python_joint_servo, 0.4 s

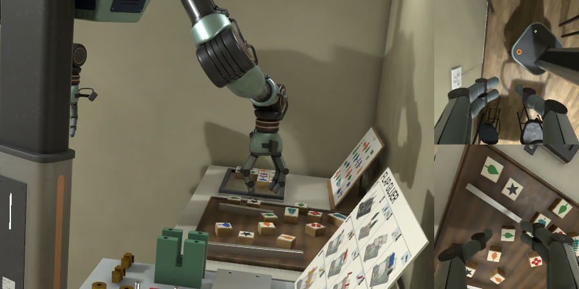R joints -30 45 109 38 -72 45, 283 -419 89, 4 -2 -100, 86 -50 4, 46, tips 0 -32 146, 12 31 146, -12 31 146. L joints -36 -3 129 -3 -93 33, 220 229 119, 0 0 -100, -82 -58 0, 25, tips 0 22 145, 12 -21 146, -12 -21 146. Torso joints 894. Base. Camera -1197 -1247 560, 81 54 -21, 57 -82 9
right.servo_j([-0.528, 0.794, 1.904, 0.667, -1.260, 0.784])
right.gripper.move(0.046)
right.move_thumb(0.000, -0.032, 0.146)
right.move_index(0.012, 0.031, 0.146)
right.move_middle(-0.012, 0.031, 0.146)
left.servo_j([-0.636, -0.058, 2.255, -0.050, -1.621, 0.576])
left.gripper.move(0.025)
left.move_thumb(0.000, 0.022, 0.145)
left.move_index(0.012, -0.021, 0.146)
left.move_middle(-0.012, -0.021, 0.146)
torso.move(0.894)
base.move(0.000, 0.000, 0.000)

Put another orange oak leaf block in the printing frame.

right.servo_j([-0.888, 1.170, 1.836, 0.916, -0.820, 1.145])
right.gripper.move(0.047)
left.gripper.move(0.026)
left.move_thumb(0.000, 0.023, 0.145)
